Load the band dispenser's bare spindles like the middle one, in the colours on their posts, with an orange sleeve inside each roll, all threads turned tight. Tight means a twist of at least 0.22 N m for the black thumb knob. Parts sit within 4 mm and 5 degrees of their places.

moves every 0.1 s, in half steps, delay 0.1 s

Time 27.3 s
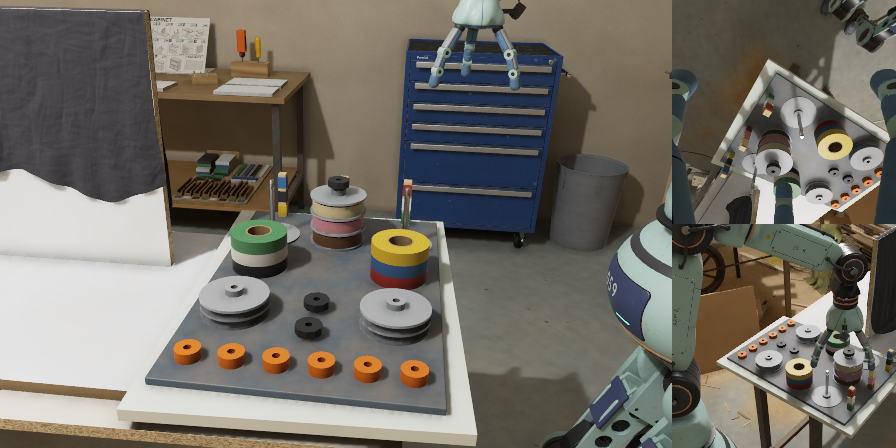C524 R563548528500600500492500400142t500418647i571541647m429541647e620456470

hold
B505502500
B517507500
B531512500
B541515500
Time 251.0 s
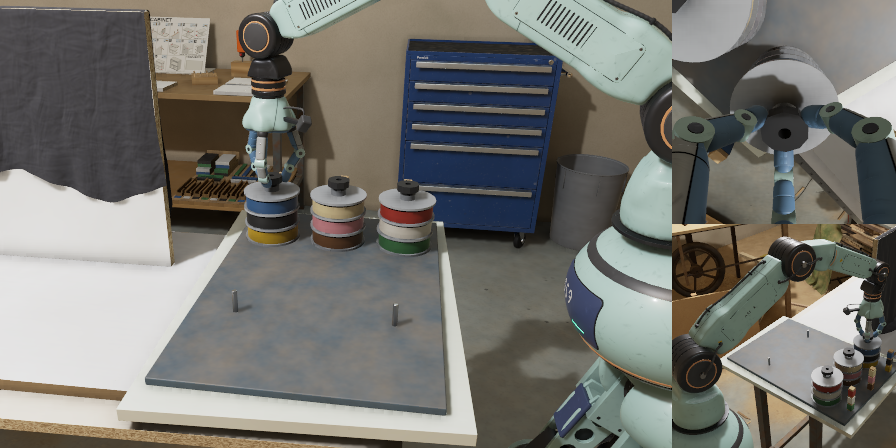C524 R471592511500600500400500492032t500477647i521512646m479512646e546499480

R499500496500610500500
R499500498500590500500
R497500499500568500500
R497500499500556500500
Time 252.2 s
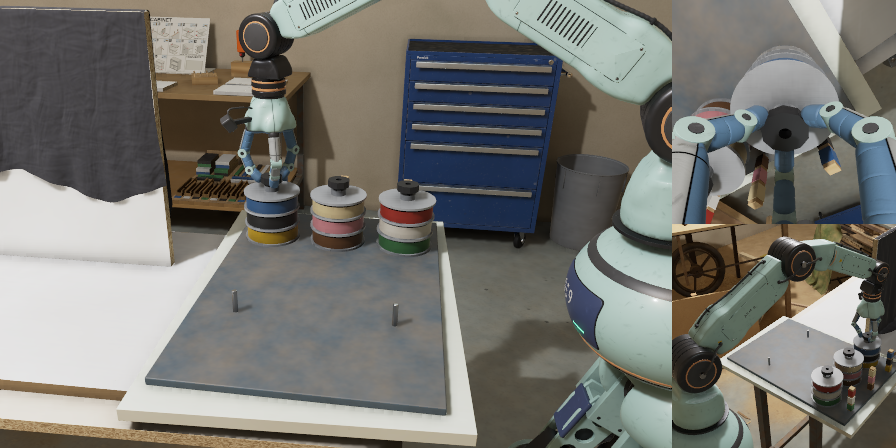C524 R471592511500600500484500599032t500477647i521512646m479513646e546499480

R498500501500554500500
R498500501500556500500
R498498501500556500500
R498498501501556502500
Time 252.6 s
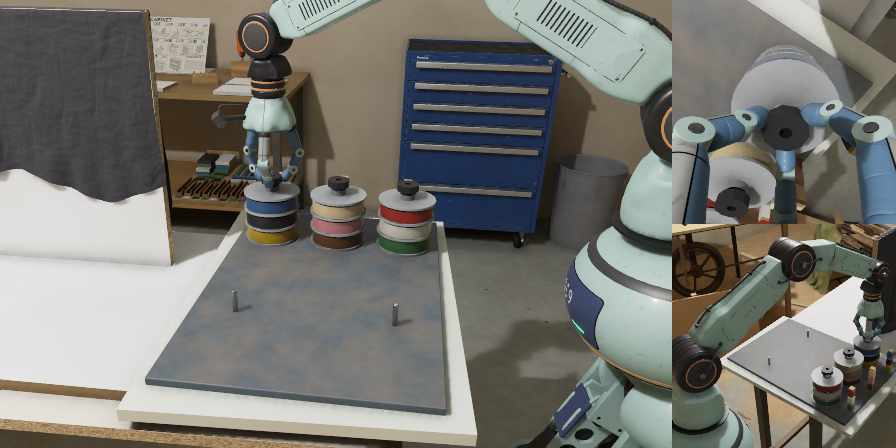C524 R471592511500600500529500596032t500477647i523511646m481514646e546499480

R498500501503552501500i479490490m516487491
R498498501502540499500
R496498501500528500500i477492489m514485491
R496500501500522500500
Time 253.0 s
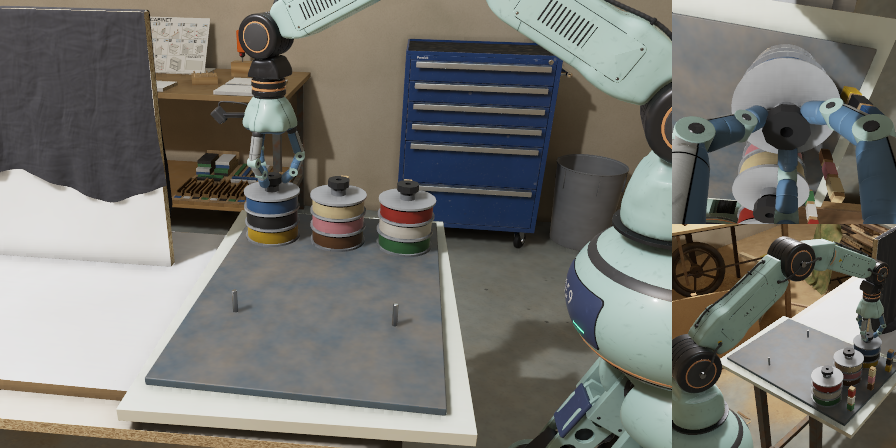C524 R471592510500600500552500586032t500477647i524510646m482515645e546498479

R497498503500520500500
R500500500500500500500i476493489m513484491
hold
hold
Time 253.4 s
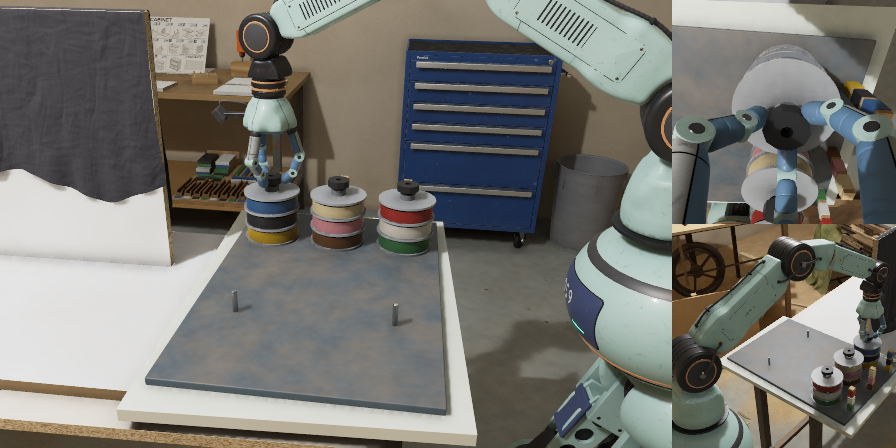C524 R471592510500600500554500584031t500477646i523511646m481514646e546498479

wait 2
Rt501515494i478492490m514486492
R500500500500500500500t500507497i488497496m506493497
R500500500500498500500t500499500i500500501m499500500
Rt500498500i502501500m498501500
Rt500496500i503502500m496502500
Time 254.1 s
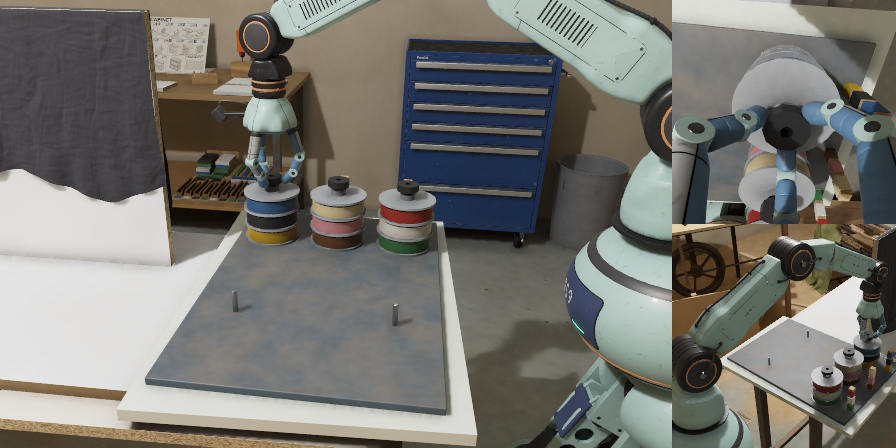C524 R471592510500600500553500585034t500476647i525512647m480514646e546498479

Rt500494500i504503499m495502500
Rt500494500i503504500m495501501
Rt500497500i500502500
R500498500
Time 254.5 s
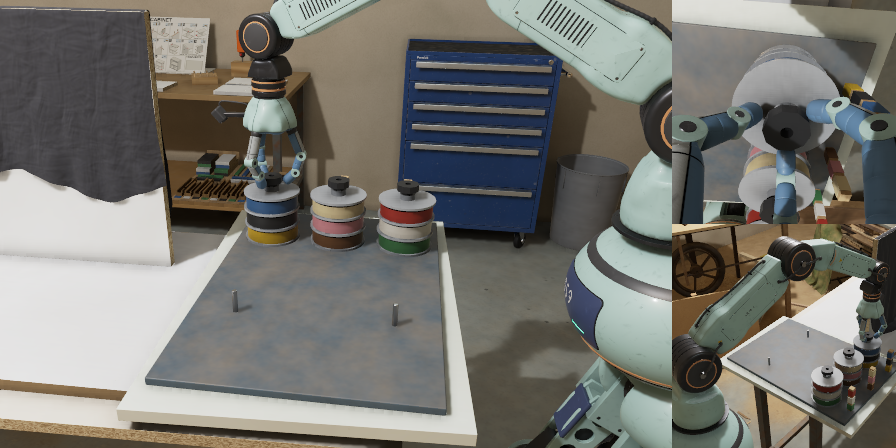C524 R471592510500600500553500585045t500469647i528515647m475516647e546498479

R500486500m499499500
R500468500
R502442499
R509420497
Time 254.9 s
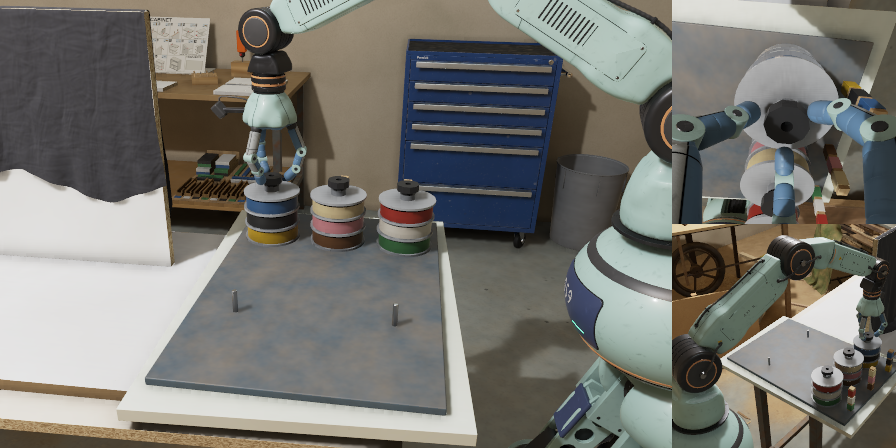C524 R471587510500600500553500585045t500469647i527515647m474515647e547496479

R532410487
R554418478
R567430473
R571444472
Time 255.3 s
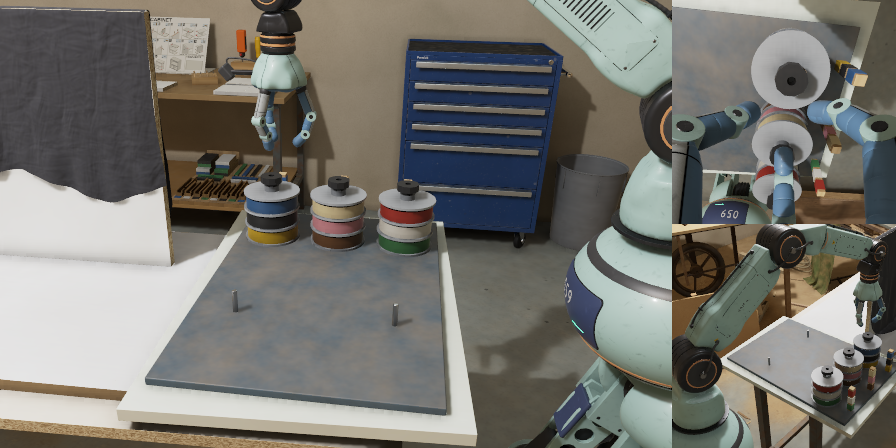C524 R481568506499600500553500584045t500469647i527515647m474515647e558481474

R554462479
R533478487
R515492493
hold
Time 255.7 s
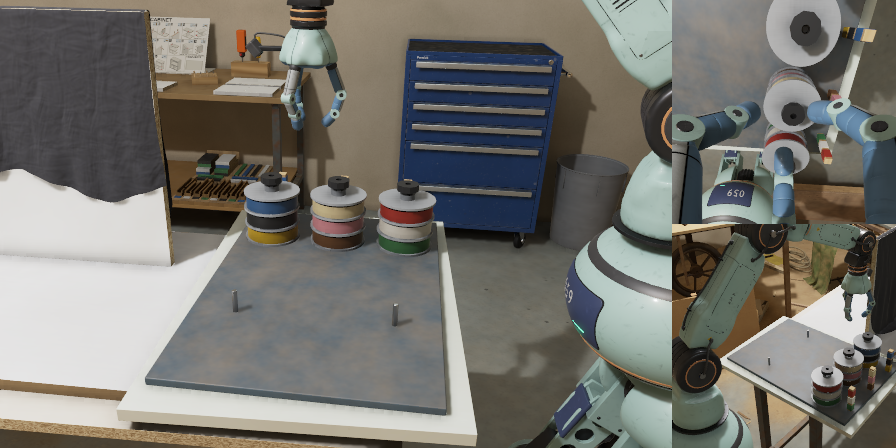C524 R489562503500600500553500584045t500469647i527515647m474515647e566473471

R500500500
hold
hold
hold
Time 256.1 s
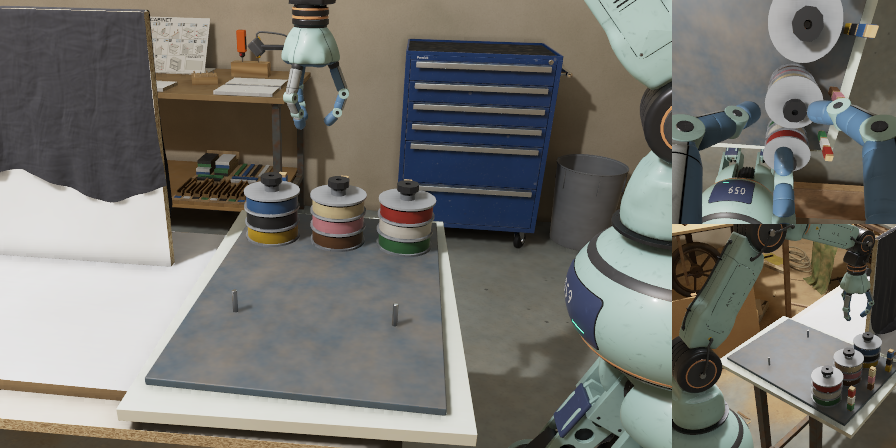C524 R489562503500600500553500584045t500469647i527515647m474515647e566473471

hold
hold
hold
hold
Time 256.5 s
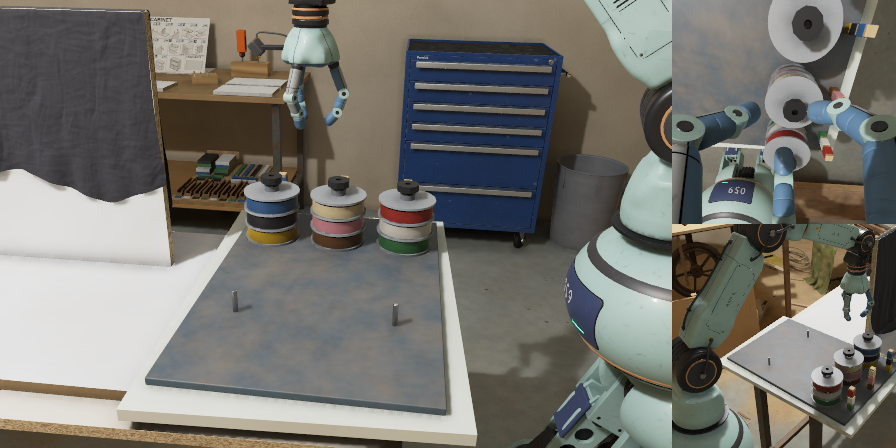C524 R489562503500600500553500584045t500469647i527515647m474515647e566473471

hold
hold
hold
hold
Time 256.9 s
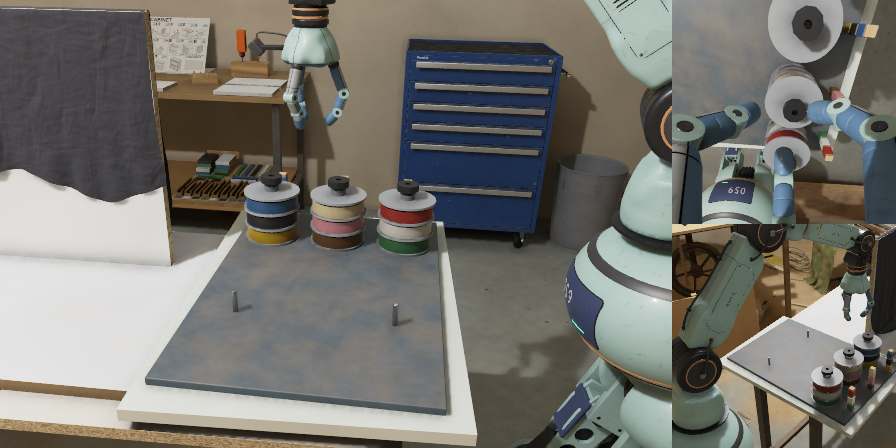C524 R489562503500600500553500584045t500469647i527515647m474515647e566473471

done
